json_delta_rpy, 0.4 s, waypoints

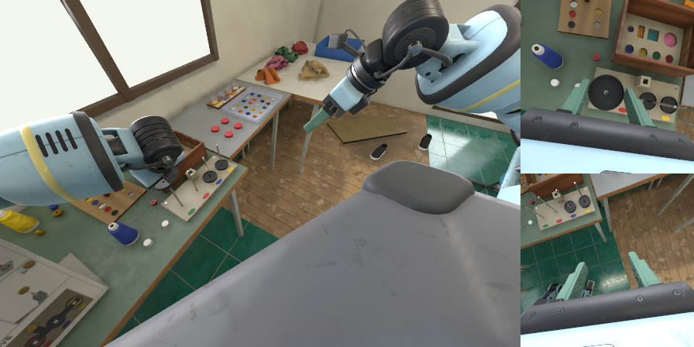R 412 -352 1121, 45 19 -87, 41 -91 2, 67. L 561 53 974, 43 25 -87, 50 -87 0, 57. Base. Head -30 50. Camera 151 -38 1366, 56 -32 -77, -50 -87 0

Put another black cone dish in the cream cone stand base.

{"right": {"position": {"x": -0.2, "y": -0.1, "z": 0.1}}, "left": {"position": {"x": 0.1, "y": -5.1, "z": -90.9}, "rotation": {"roll": 0.0, "pitch": 0.0, "yaw": 0.2}, "grip": 0.43}, "base": {"forward": 0.1, "left": 0.1, "turn_left": 0.0}}
